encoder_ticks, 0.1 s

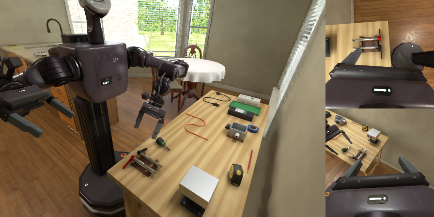R joints 121 132 -74 143 -72 26 -100, 347 -365 1104, 77 33 -55, 49 -86 17, 110. L joints 77 30 -75 109 -69 2 66, 414 -69 926, -3 -56 -83, -98 16 -7, 110. Torso joints 661. Camera 782 -494 1352, -48 73 -48, 82 57 4
3423,3552,1205,3672,1234,2348,909,110,2928,2386,1198,3286,1259,2068,2801,110,661

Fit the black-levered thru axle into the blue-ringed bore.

3424,3551,1206,3671,1233,2349,910,110,2943,2384,1161,3271,1258,2058,2863,110,660
